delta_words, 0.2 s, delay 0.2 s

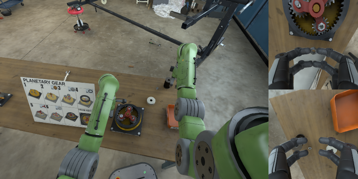R 266 619 518, 0 100 0, -37 0 -93, 27, tips 19 -21 131, 18 21 131, -18 22 131, -18 -21 130. L -149 644 330, -15 99 0, -4 0 -100, 13, tips 19 15 130, 18 -14 131, -18 -8 128, -18 6 128. Base. Head -13 53. Camera 749, 0 80 60, 100 0 0

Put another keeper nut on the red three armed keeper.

R right 0 open 1t500500500i500500500m500500500r500500500 L right 2 up 2 cw 1 close 13t500496498i500509495m500501499r500499499 B500500500
